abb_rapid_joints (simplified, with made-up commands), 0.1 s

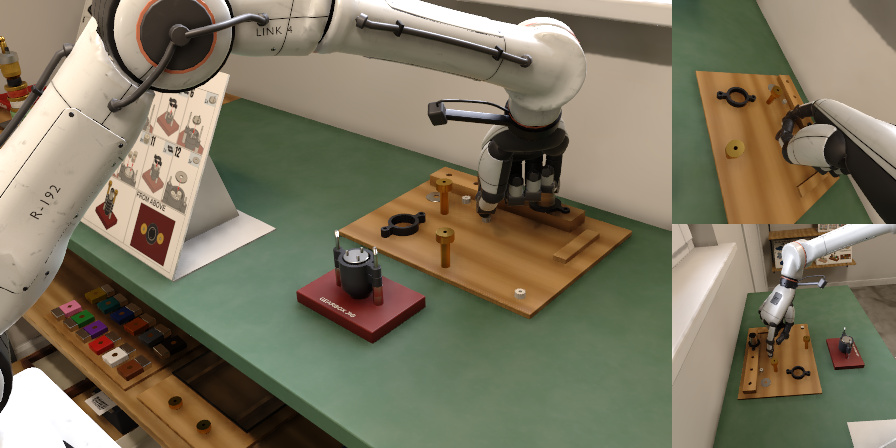R joints 19 39 73 14 66 -92, 738 -131 38, -9 -7 -99, 76 64 -12, 0, tips 47 111 134, 41 156 172, 8 57 91, -14 53 84, -31 53 77. Torso joints 391. Base. Camera -20 -633 566, 58 65 -49, 71 -70 -8
MoveAbsJ [19.3,39.1,72.9,14.0,65.5,-92.3], v10, fine, tool0;
g_MoveTo 0.0;
Set_thumb [46.9,110.9,134.0];
Set_index [41.0,156.2,172.3];
Set_middle [7.8,57.4,91.2];
Set_ring [-14.1,53.3,83.7];
Set_little [-31.3,53.3,76.8];
Set_torso [391.0];
Set_base [0.0,0.0,0.0];

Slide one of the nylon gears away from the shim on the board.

MoveAbsJ [19.3,39.1,72.7,13.3,65.8,-92.0], v30, fine, tool0;
Set_thumb [46.9,110.8,133.9];
Set_index [40.8,155.0,172.8];
Set_middle [7.7,57.4,91.1];
Set_ring [-14.2,53.4,83.8];
Set_little [-31.0,53.3,76.8];
